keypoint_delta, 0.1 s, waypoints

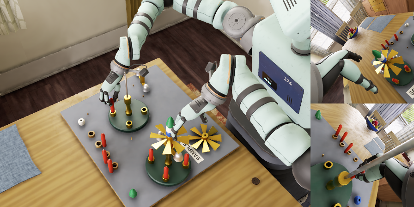R -152 946 813, 0 100 -3, -77 -2 -64, 6, tips 12 31 105, 20 50 106, 5 50 105. L 90 776 572, 0 100 0, 87 0 49, 81, tips 13 10 103, 18 -89 104, 3 -90 105. Camera 1049, 0 76 65, 100 0 0

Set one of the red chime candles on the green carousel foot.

R499507499497499498506500507t501510497i499494498m500497499 L500500500
